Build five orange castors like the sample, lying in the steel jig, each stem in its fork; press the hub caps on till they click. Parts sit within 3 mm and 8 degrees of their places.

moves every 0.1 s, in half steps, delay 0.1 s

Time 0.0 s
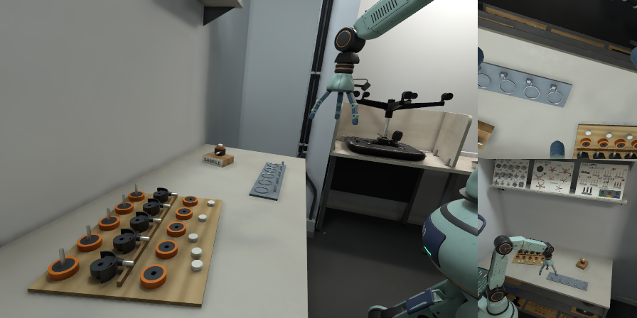C517 R588516461500600501452500412142t500418647i571541647m429541647e632417395

hold
R500492500
R497476501e500478500
R496464502e500458504
R495464504e498450506
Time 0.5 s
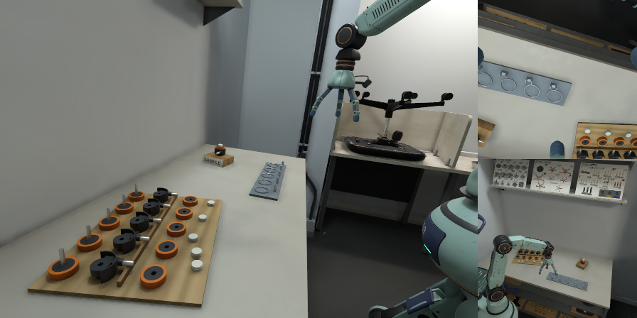C517 R588510461499600501452500412142t500418647i571541647m429541647e632413395

R499482502e498464506
R505496496
hold
hold
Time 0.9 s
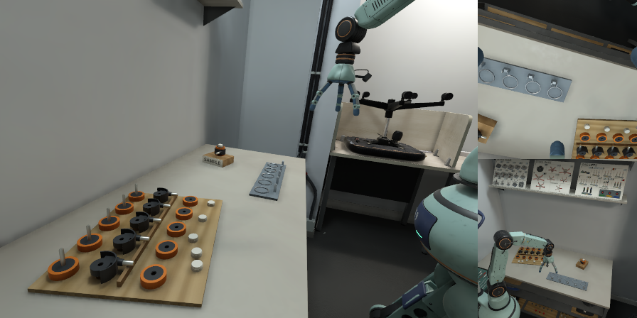C517 R588509461500600500452500412142t500418647i571541647m429541647e632408396

hold
hold
B502499502
B510496512
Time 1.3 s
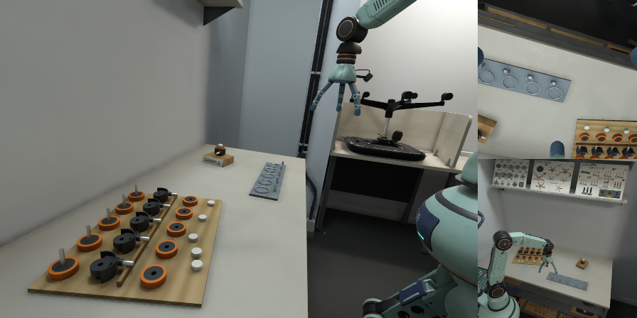C517 R588508461500600500452500412142t500418647i571541647m429541647e632409396

B523491529
B536486545
B545483555
B546483556
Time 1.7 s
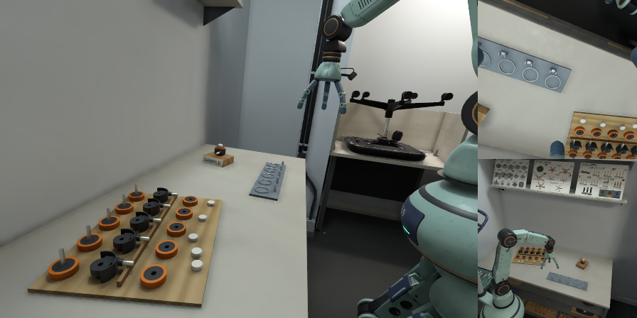C517 R568508464500600501463500407142t500418647i571541647m429541647e620409405

B541485550
B528489535
B513495517
hold
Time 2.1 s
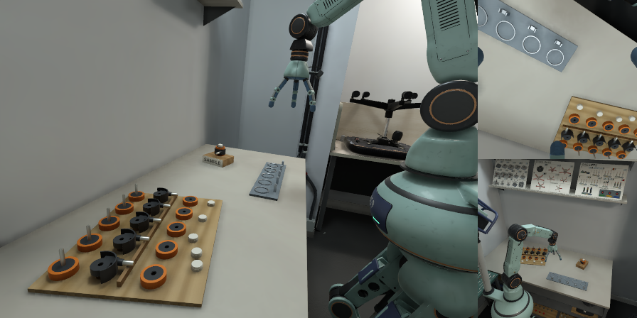C517 R548509466500600500474500404142t500418647i571541647m429541647e607409412

hold
hold
hold
hold
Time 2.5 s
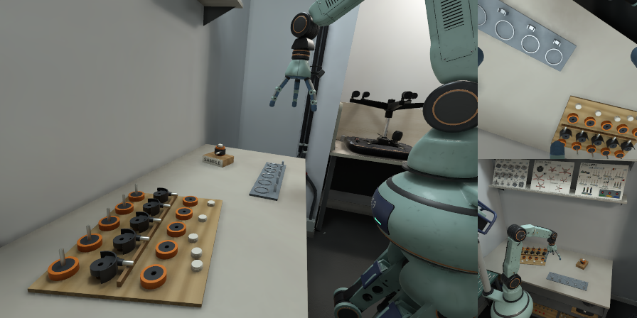C517 R550508465500600500473500404142t500418647i571541647m429541647e608409411

hold
hold
R489506495497506501500t500509500i492495500m508495500
R473514487496514502500t500512500i490494500m510494500
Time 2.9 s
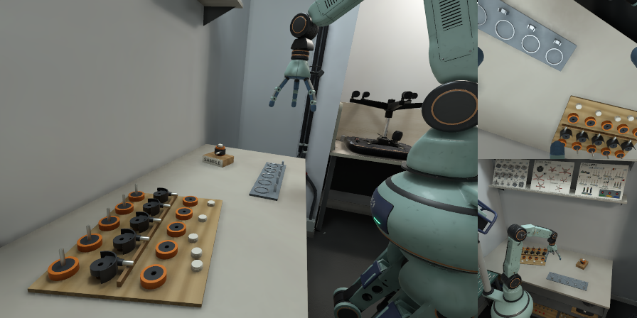C517 R549508464499600500471499404142t500420647i569540647m431540647e607409412

R450528477493526503500t500511500i490495500m510495500
R432538468490538505500t500508499i491495499m509495499
R420544462487544506500t500506500i491495500m509495500
R415548459486548507500t500505500i491494500m509494500
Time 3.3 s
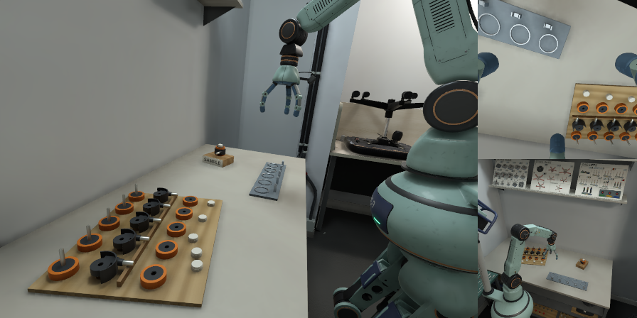C517 R535516458496600493448492415114t500434647i555532647m445532647e598413416

R413550458486550507500t500506500i490494500m510494500
R413548458486550507500t500507500i490494500m510494500
R413548458485548509500t500508500i490495500m510495500
R411550457486550510500t500508500i490495500m510494500
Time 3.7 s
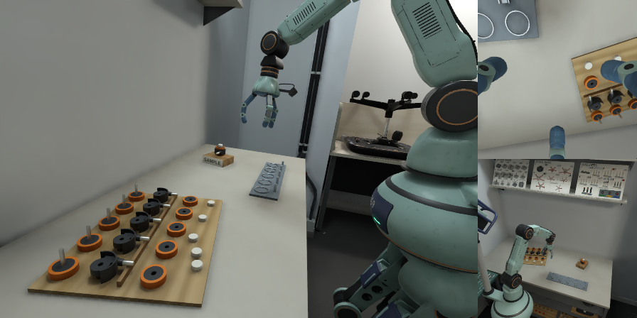C517 R515527448487598485421481442091t500442647i544525647m456525647e586420419

R413548458487550508500t500508500i496498500m504498500
R411548457485550509500t500508500i496497500m504497500
R413548458485550509500t500508500
R413550458486550507500t500502499i496497499m504498499
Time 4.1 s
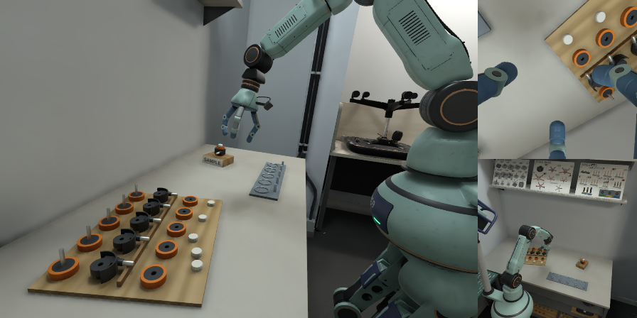C517 R496538439476595482407472477075t500452647i538522647m462522647e575428420

R411550457487550508500t500510498i485491496m515492496
R410550456486550510500t500503500i496498500m504498500
R411548457486550510500t500512499i489494498m511494498
R413548458486550510500t500499501i508505502m492504502
